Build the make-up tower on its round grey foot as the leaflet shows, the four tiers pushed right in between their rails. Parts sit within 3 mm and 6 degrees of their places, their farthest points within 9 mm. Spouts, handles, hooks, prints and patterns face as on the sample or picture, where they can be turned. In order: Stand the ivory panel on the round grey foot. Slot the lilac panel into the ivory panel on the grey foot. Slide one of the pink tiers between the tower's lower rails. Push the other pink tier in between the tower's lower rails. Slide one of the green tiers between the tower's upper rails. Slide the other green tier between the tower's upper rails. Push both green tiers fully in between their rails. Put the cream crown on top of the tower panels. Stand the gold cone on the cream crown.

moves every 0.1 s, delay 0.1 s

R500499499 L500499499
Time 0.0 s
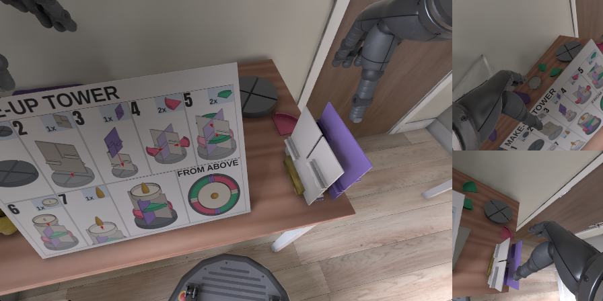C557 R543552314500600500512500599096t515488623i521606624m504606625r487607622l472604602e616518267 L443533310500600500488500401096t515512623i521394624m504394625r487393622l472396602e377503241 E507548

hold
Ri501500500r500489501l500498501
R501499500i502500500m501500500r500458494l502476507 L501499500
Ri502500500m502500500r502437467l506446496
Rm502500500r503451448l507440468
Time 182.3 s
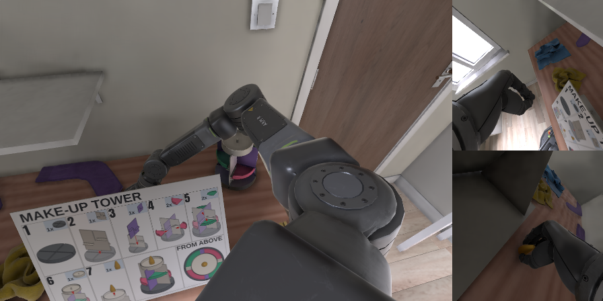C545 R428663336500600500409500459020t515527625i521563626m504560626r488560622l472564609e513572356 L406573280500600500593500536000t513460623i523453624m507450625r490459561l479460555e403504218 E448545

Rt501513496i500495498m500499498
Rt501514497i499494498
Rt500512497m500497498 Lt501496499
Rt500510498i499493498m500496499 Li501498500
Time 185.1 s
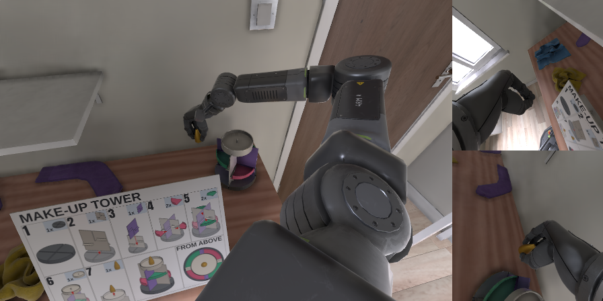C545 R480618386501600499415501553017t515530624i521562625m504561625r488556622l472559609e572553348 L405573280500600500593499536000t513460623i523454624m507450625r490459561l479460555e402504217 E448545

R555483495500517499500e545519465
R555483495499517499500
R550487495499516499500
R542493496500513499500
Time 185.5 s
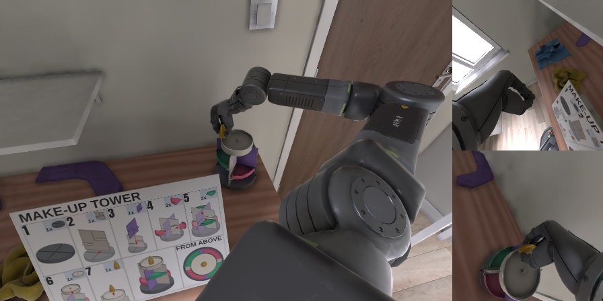C545 R499612385500600498428501569017t515530624i521562625m504561625r488556622l472559609e586558338 L405572280500600500593500536000t513460623i523454624m507450625r490459561l479460555e402504217 E448545

R529499497500509499500
R515504498
R504504499
R500503499 Lt500497499
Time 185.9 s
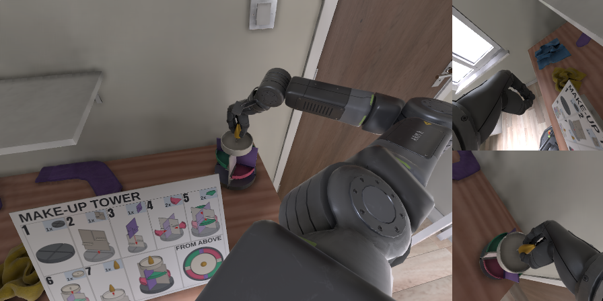C545 R509612384501600498436502577017t515530624i521562625m504561625r488556622l472559609e593562329 L405572280500600500593500536000t513460623i523454624m507450625r490459561l479460555e402504217 E448545

hold
R499499499500501500500
hold
hold
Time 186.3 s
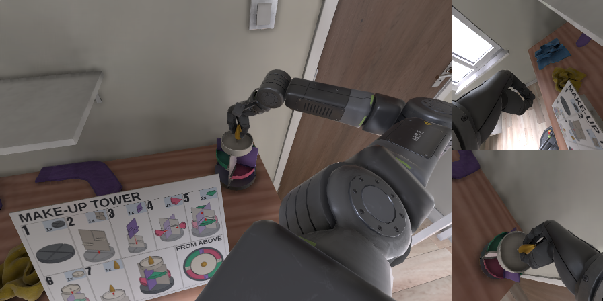C545 R509613384501600498436502577017t515530624i521562625m504561625r488556622l472559609e593562328 L405572280500600500593500536000t513460623i523454624m507450625r490459561l479460555e402504217 E448545

R499500499501500501500
R498501499502499501500e503505496
R498502499503500502500
R497502499503500502500
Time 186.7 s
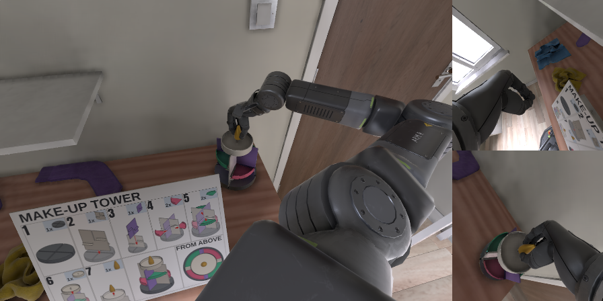C545 R509614384500600500436500577017t515530624i521562625m504561625r488556622l472559609e594563328 L405573280500600500593500536000t513460623i523454624m507450625r490459561l479460555e402504217 E448545

hold
hold
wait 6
R499500500
R499501499501500501500
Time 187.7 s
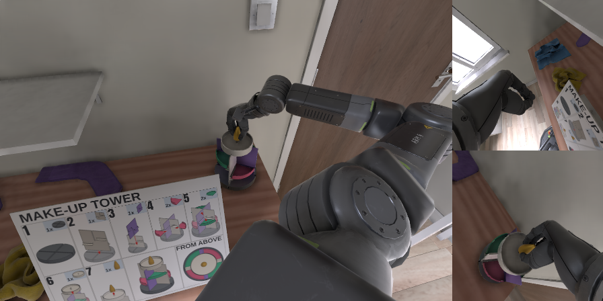C545 R508615384498600502436497577017t515530624i521562625m504561625r488556622l472559609e594564327 L405573280500600500593500536000t513460623i523454624m507450625r490459561l479460555e402504218 E448545

R499503499
R500504499
R500504499
R499504499 Lt500496499
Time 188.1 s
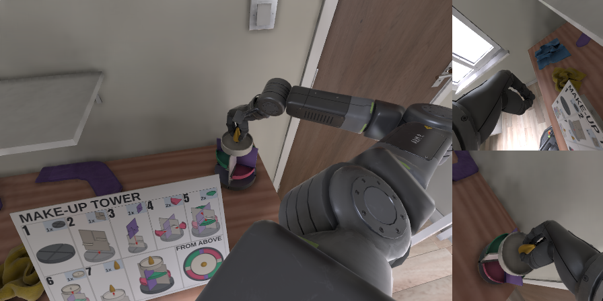C545 R508616384497600503436496577017t515530624i521562625m504561625r488556622l472559609e594564327 L405573280500600500593500536000t513460623i523454624m507450625r490459561l479460555e402504218 E448545

R499505499
R499506500 Li500498500
R500506500
R500506499
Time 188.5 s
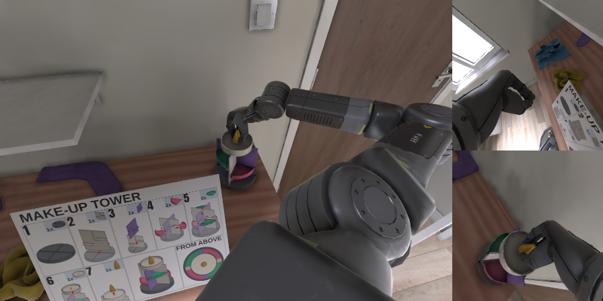C545 R508618384497600502436496577017t515530624i521562625m504561625r488556622l472559609e594564327 L405573280500600500593500536000t513460623i523454624m507450625r490459561l479460555e402504218 E448545

R499506499
R499506499
R499505499
hold
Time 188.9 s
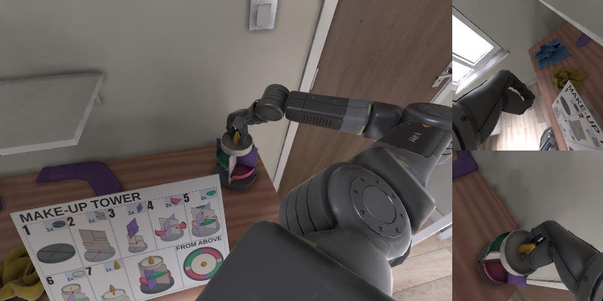C545 R508620384497600503436496577017t515530624i521562625m504561625r488556622l472559609e594564327 L405573280500600500593500536000t513460623i523454624m507450625r490459561l479460555e402504218 E448545

R500504499
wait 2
R500502500t502511497i499493498
R500501500t501504499i500498499m500498499
R499500499t500499500i500501500m500501500r500501500l500501500
R499500499t500499500i500501500m500502500r500502500l500502500
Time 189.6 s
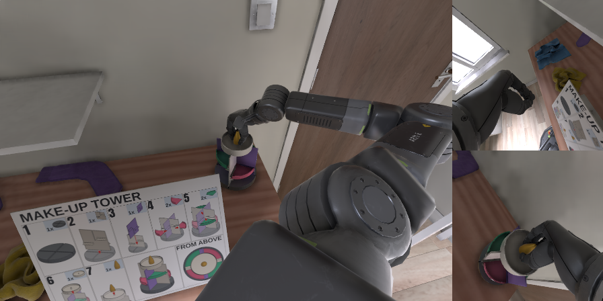C545 R508620384497600503436496577019t515529624i521563625m504561625r488556622l472559609e594564327 L405573280500600500593500536000t513460623i523454624m507450625r490459561l479460555e402504218 E448545

Rt500499500i500502500m500502500r500503500l500503500 Lt500497499
Rt500498500i500502500m500502500r500503500l500503500
R499498499t500495500i500506500m500507500r500507500l500507500
Rt500492500i500509500m500510500r500513500l500513500
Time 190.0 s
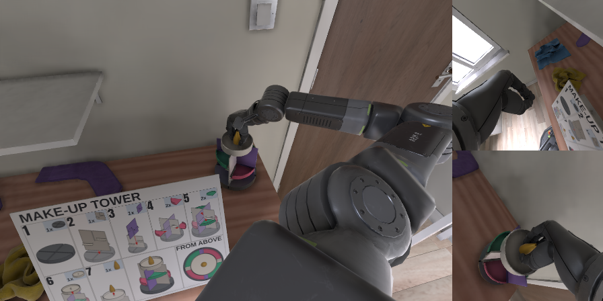C545 R508620384497600502436496577024t515526624i521565625m504564625r488560622l472562609e594564327 L405573280500600500593500536000t513460623i523454624m507450625r490459561l479460555e402504218 E448545

Rt500494500i500507500r500513500l500513500
Rt500497500
R499498499 Li501495502m499500500
R499494499t500494500i500506500m500506500r500506500l501506500 Lt500505500i502490502m500493501r500501501l500500501
